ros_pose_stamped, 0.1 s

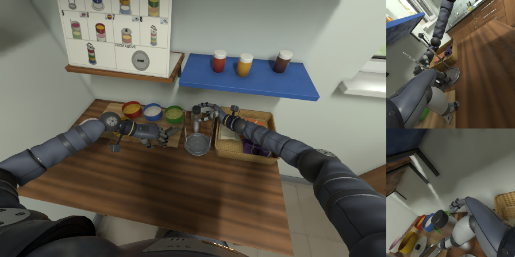R 664 49 137, -5 96 -27, 100 5 0, 85, tips 15 -4 124, 24 96 125, 7 97 125, -10 40 66, -21 39 60. L 458 218 113, 6 -17 -98, -29 94 -18, 40, tips 15 -20 125, 21 -75 125, 4 -75 125, -13 -75 122, -28 -77 109. Base. Head 8 52. Camera 124 10 697, 61 9 -79, 14 -99 0
right_pose: {position: {x: 0.6637, y: 0.0491, z: 0.1366}, orientation: {x: -0.549, y: -0.576, z: -0.417, w: 0.440}}
right_gripper: {position: 0.0852}
right_thumb: {thumb_x: 0.0150, thumb_y: -0.0036, thumb_z: 0.1244}
right_index: {index_x: 0.0237, index_y: 0.0963, index_z: 0.1251}
right_middle: {middle_x: 0.0065, middle_y: 0.0970, middle_z: 0.1250}
right_ring: {ring_x: -0.0097, ring_y: 0.0401, ring_z: 0.0657}
right_little: {little_x: -0.0209, little_y: 0.0388, little_z: 0.0596}
left_pose: {position: {x: 0.4578, y: 0.2182, z: 0.1130}, orientation: {x: -0.149, y: 0.985, z: -0.088, w: 0.015}}
left_gripper: {position: 0.0400}
left_thumb: {thumb_x: 0.0146, thumb_y: -0.0196, thumb_z: 0.1246}
left_index: {index_x: 0.0214, index_y: -0.0746, index_z: 0.1252}
left_middle: {middle_x: 0.0042, middle_y: -0.0748, middle_z: 0.1249}
left_ring: {ring_x: -0.0128, ring_y: -0.0750, ring_z: 0.1218}
left_little: {little_x: -0.0280, little_y: -0.0770, little_z: 0.1089}
base: {forward: 0.0000, left: 0.0000, turn_left: 0.000}
head: {pan: 0.140, tilt: 0.908}

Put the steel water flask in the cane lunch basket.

right_pose: {position: {x: 0.6635, y: 0.0521, z: 0.1309}, orientation: {x: -0.555, y: -0.584, z: -0.408, w: 0.429}}
right_gripper: {position: 0.0835}
right_index: {index_x: 0.0232, index_y: 0.0963, index_z: 0.1250}
right_middle: {middle_x: 0.0065, middle_y: 0.0960, middle_z: 0.1249}
right_ring: {ring_x: -0.0097, ring_y: 0.0401, ring_z: 0.0653}
right_little: {little_x: -0.0207, little_y: 0.0387, little_z: 0.0597}
left_pose: {position: {x: 0.4578, y: 0.2184, z: 0.1129}, orientation: {x: -0.149, y: 0.985, z: -0.088, w: 0.015}}
left_gripper: {position: 0.0403}
left_thumb: {thumb_x: 0.0147, thumb_y: -0.0199, thumb_z: 0.1246}
left_index: {index_x: 0.0213, index_y: -0.0746, index_z: 0.1252}
left_middle: {middle_x: 0.0043, middle_y: -0.0749, middle_z: 0.1249}
left_ring: {ring_x: -0.0127, ring_y: -0.0751, ring_z: 0.1218}
left_little: {little_x: -0.0279, little_y: -0.0772, little_z: 0.1089}
head: {pan: 0.142, tilt: 0.908}
